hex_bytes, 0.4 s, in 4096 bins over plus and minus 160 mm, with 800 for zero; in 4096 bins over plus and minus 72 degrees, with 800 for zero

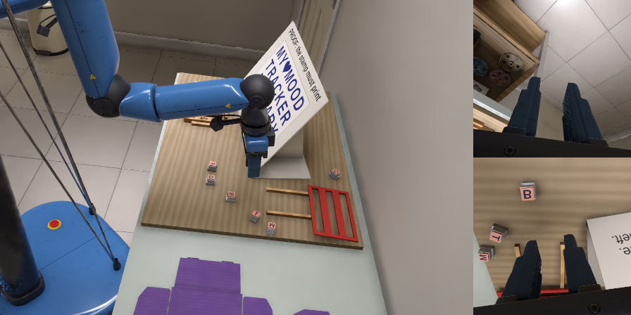R 130 727 777, 11 99 2, -12 -1 99, 28. L -371 712 1196, 22 97 13, -53 1 85, 28. Base. Camera 839, 8 67 74, 99 -12 0

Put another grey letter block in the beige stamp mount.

6BF381900814879975B3D800800800800800800B43800800800
